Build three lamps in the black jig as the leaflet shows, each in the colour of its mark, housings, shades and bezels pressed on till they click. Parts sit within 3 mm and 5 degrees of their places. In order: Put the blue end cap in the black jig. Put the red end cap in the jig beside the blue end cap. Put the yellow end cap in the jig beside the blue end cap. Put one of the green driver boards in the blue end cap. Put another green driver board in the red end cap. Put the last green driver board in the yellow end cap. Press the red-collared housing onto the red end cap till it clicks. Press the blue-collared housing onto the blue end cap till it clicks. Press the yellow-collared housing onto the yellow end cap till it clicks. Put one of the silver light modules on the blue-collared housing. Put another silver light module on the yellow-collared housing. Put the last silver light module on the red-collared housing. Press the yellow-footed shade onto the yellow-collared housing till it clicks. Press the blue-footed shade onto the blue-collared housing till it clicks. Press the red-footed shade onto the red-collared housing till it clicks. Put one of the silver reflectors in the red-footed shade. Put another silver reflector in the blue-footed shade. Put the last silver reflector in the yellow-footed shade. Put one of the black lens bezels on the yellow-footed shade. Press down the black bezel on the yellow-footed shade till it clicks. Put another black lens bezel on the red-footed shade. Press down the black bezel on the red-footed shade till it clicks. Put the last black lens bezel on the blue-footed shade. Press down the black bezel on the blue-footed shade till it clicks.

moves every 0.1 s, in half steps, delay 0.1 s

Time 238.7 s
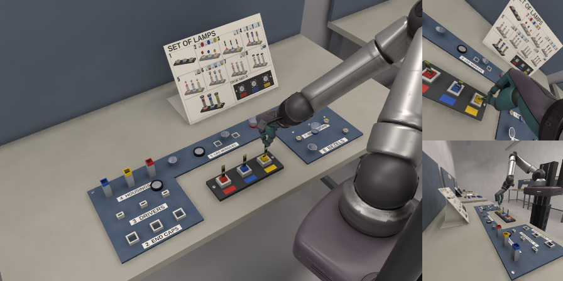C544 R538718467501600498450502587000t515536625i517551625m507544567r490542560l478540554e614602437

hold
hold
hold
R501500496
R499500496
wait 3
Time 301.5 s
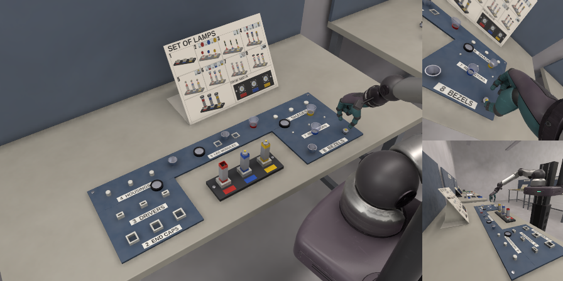C544 R611730500499600500448500585018t515524624i515570626m506543574r490541566l478540559e663635408

hold
R502510500
hold
hold
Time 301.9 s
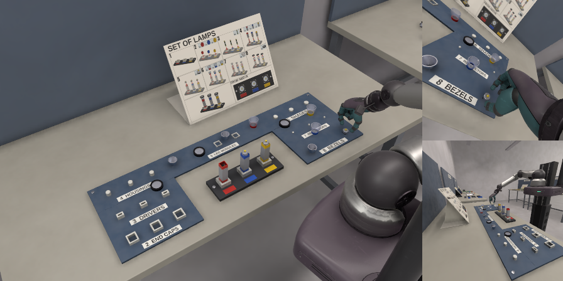C544 R613734500500600500448500585018t515524624i515570626m506543574r490541566l478539559e664641408

hold
R498498498
hold
R498502498
R498512500
R498522502
R498526502
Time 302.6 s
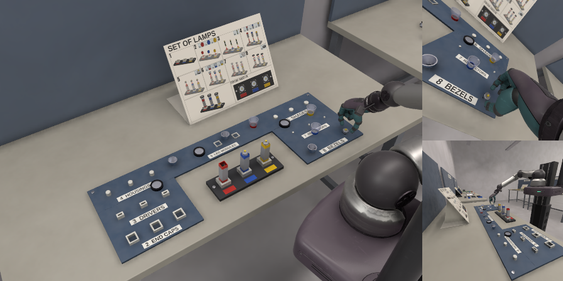C544 R613735500500600500448500585018t515524624i515570626m506543574r490541566l478539559e664641409

R498524502t500505500i499494500
R498518500
Rt500505500i500494500
Rt500504500i501493500
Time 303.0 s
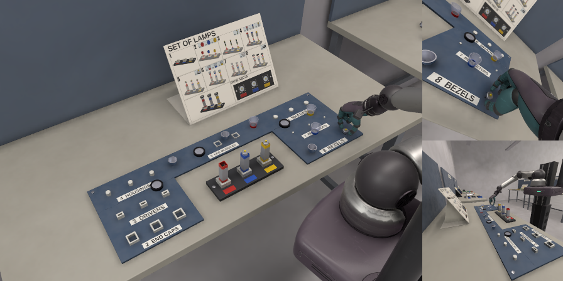C544 R613739501500600500448500585013t515527624i515566626m506543574r490541566l478540559e663643410

Rt500504500i501494500
Rt500504500i501494500
Rt500503499i500496499
R500500498t501507498i501492497m500500498r500500499l501500499
